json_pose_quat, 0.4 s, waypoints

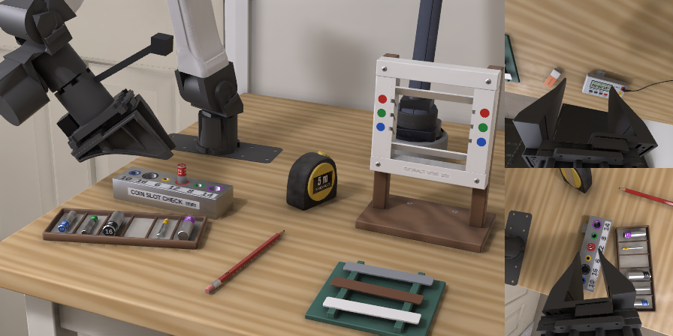R 274 -284 80, -18 57 -80, 94 35 4, 32. L 396 294 109, -1 0 -100, -1 100 0, 75. Camera 1210 193 477, -87 -33 -38, -36 93 1
{"right": {"position": [0.274, -0.284, 0.080], "rotation": [0.246, -0.537, -0.784, -0.193], "gripper": 0.032}, "left": {"position": [0.396, 0.294, 0.109], "rotation": [0.007, 0.003, -1.000, 0.002], "gripper": 0.075}}

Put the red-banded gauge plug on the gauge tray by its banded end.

{"right": {"position": [0.271, -0.283, 0.074], "rotation": [0.258, -0.543, -0.773, -0.202]}}
